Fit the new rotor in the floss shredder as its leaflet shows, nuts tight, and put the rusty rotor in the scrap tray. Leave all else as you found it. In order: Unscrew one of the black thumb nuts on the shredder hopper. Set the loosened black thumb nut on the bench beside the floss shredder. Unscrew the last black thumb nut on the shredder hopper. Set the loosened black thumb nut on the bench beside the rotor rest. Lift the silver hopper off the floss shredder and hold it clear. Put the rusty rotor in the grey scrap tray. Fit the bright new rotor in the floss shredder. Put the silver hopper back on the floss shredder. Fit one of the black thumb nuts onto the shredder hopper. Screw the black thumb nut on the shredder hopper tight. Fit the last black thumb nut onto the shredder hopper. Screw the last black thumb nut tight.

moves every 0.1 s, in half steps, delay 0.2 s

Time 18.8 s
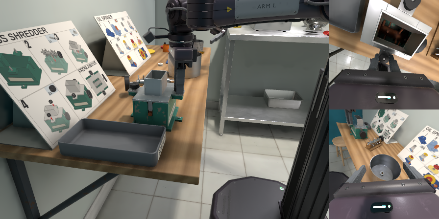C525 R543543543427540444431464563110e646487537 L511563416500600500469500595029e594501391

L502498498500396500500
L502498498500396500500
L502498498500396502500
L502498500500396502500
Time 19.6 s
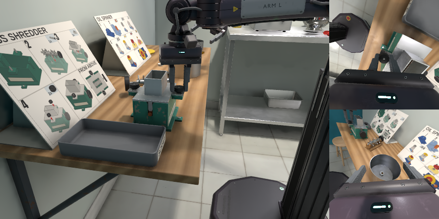C525 R543543543428541444431464563110e646487537 L511563416500600499403500477029e598500391

L500498498500396502500
L500498498500398502500
L500498498500398502500
L500498498500396502500
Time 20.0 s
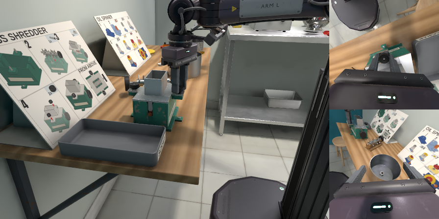C525 R543543543428540444431465564110e646487537 L511563416501600500448500415029e597500391

L500498498500396500500
L500498498500398500500e474502511
L500498498500398500500
L500498498500396500500
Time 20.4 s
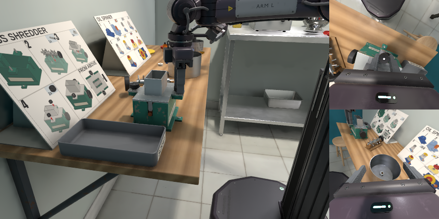C525 R543543543427540444431464563110e646487537 L511563416500600500533500406029e594501393

L500498498500396500500
L500498498500396500500
L500498498500398500500e486500508
L500498498500398500500e494500500
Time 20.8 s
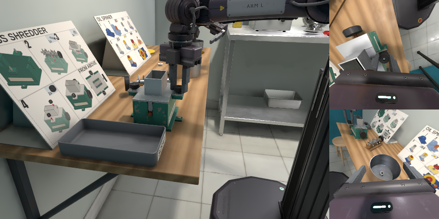C525 R543543543428541444431465563110e646487537 L511563416500600500590500457029e589501397

L500498498500396500500e496500498
L502498498500394500500e498500498
L502498498500396500500e496500500
L502498498500396500500e496500500
